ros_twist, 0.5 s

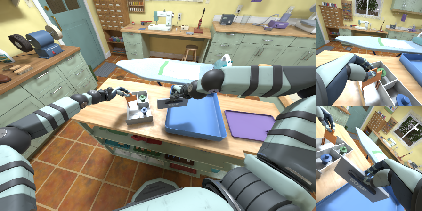R 499 -196 999, 14 17 -98, 99 -10 12, 7, tips 12 34 104, 18 54 107, 3 54 106, -8 34 55. L 650 43 944, -9 -81 -58, -99 10 1, 0, tips 13 -35 104, 18 -48 105, 3 -48 104, -8 -34 56. Base. Head -14 49. Camera 131 -19 1407, 63 -16 -76, -24 -97 0

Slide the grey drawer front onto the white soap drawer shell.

right_twist: {linear: {x: 0.000, y: 0.000, z: 0.000}, angular: {x: 0.00, y: 0.00, z: 0.00}}
right_gripper: {position: 0.000}
right_thumb: {thumb_x: 0.000, thumb_y: 0.000, thumb_z: 0.000}
right_index: {index_x: 0.000, index_y: 0.000, index_z: 0.000}
right_middle: {middle_x: 0.000, middle_y: 0.000, middle_z: 0.000}
right_ring: {ring_x: 0.000, ring_y: 0.000, ring_z: 0.000}
left_twist: {linear: {x: 0.001, y: 0.008, z: -0.021}, angular: {x: 0.01, y: 0.01, z: 0.00}}
left_gripper: {position: 0.000}
left_thumb: {thumb_x: 0.000, thumb_y: 0.000, thumb_z: 0.000}
left_index: {index_x: 0.000, index_y: 0.000, index_z: 0.000}
left_middle: {middle_x: 0.000, middle_y: 0.000, middle_z: 0.000}
left_ring: {ring_x: 0.000, ring_y: 0.000, ring_z: 0.000}
cmd_vel: {linear: {x: 0.000, y: 0.000}, angular: {z: 0.000}}
head: {pan: 0.00, tilt: 0.00}
